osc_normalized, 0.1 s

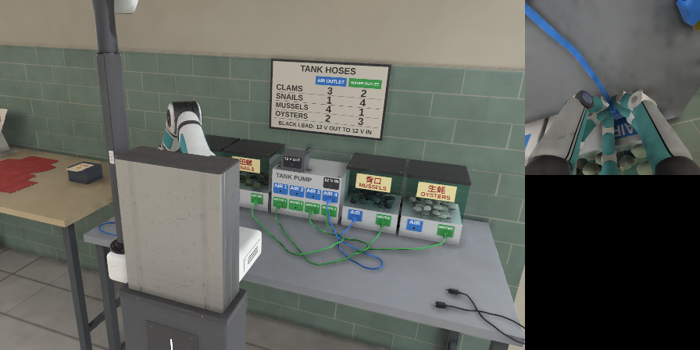R 662 445 46, 44 -1 -90, 86 28 42, 10, tips 0 -14 145, 10 -7 144, 13 4 144, -11 3 143, -6 -7 142. Base. Camera -838 -468 751, 88 32 -34, 35 -94 2

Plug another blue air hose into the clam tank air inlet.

[-0.001, -0.002, 0.002, 0.000, 0.000, 0.000, 1.00, 0.000, 0.000, 0.000, 0.000, 0.000, 0.000, 0.000, 0.000, 0.000, 0.000, 0.000, 0.000, 0.000, 0.000, 0.000, 0.000, 0.000, 0.000]
